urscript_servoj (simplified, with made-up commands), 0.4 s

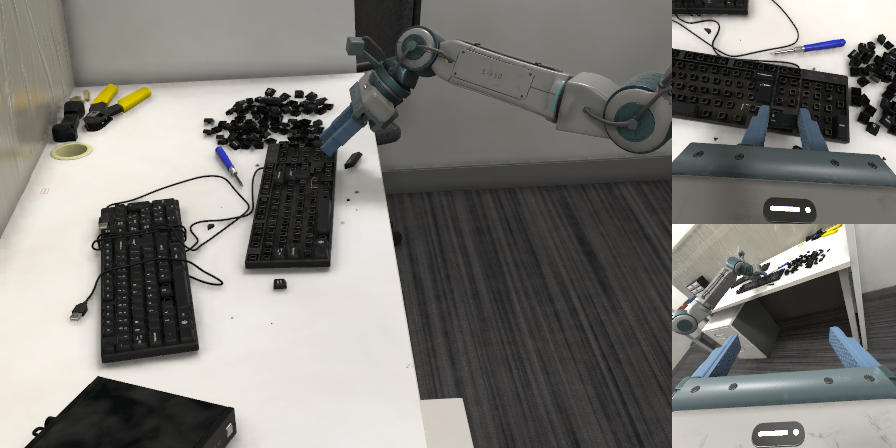R joints 2 50 101 -65 60 -44, 548 -344 952, 43 85 -30, 76 -52 -39, 110. L joints 36 5 63 -25 -62 -139, 806 383 810, 57 46 -68, 62 -78 0, 35. Torso joints 736. Camera -179 1708 1519, 53 -71 -46, -82 -58 -4
right: servoj([0.0341, 0.8781, 1.7560, -1.1325, 1.0487, -0.7757])
right: rq_move(0)
left: servoj([0.6269, 0.0843, 1.1015, -0.4440, -1.0758, -2.4191])
left: rq_move(173)
set_torso([0.736])

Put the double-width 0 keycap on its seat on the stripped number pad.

right: servoj([0.0330, 0.8792, 1.7575, -1.1314, 1.0474, -0.7760])
left: servoj([0.6784, 0.0430, 0.9637, -0.4670, -0.9708, -2.4307])
left: rq_move(182)
